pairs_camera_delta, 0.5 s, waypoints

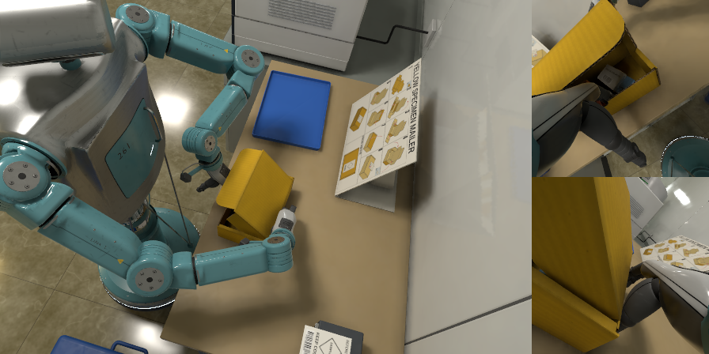R 42 152 1057, -6 36 93, 39 -85 35, 88, tips 15 -5 125, 21 99 125, 4 99 125. L -140 56 1079, -34 50 79, -92 -35 -18, 96, tips 15 12 123, 21 -106 124, 4 -106 126. Base. Camera 1843, 7 -54 -84

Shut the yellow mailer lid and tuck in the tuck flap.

R: grip=-1 thumb thumb_x=+0 thumb_y=+0 thumb_z=+0 index index_x=+0 index_y=-1 index_z=+0 middle middle_x=+0 middle_y=+0 middle_z=+0 | L: position x=+7 y=-12 z=+13 rotation rx=-0.6 ry=+1.4 rz=-0.4 thumb thumb_x=+0 thumb_y=-1 thumb_z=+0 index index_x=+0 index_y=+1 index_z=+0 middle middle_x=+0 middle_y=+0 middle_z=+0 | base forward=+0 left=+0 turn_left=+0.0
